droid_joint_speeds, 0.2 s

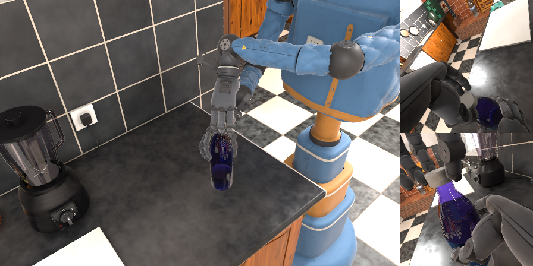R joints 15 12 -33 100 -6 -47 93, 550 -50 140, 42 69 -59, 86 -52 0, 65, tips 17 7 124, 27 87 124, 6 90 124, -16 86 121. L joints 87 -9 -91 63 52 -101 110, 553 -50 265, 1 0 -100, -77 -64 0, 39, tips 17 -19 123, 26 -74 125, 6 -74 125, -15 -74 121. Torso joints 551. Camera 1073 535 879, -47 -61 -64, -77 64 -5

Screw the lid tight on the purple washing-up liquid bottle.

[0.00, 0.00, 0.00, 0.00, 0.00, 0.00, 0.00, 0.47, 0.000, 0.000, 0.000, 0.000, 0.000, 0.000, 0.000, 0.000, 0.000, 0.000, 0.000, 0.000, -0.02, -0.09, 0.04, -0.16, 0.01, -0.12, 0.18, 0.59, 0.000, 0.000, 0.000, 0.000, 0.000, 0.000, 0.000, 0.000, 0.000, 0.000, 0.000, 0.000, 0.000]
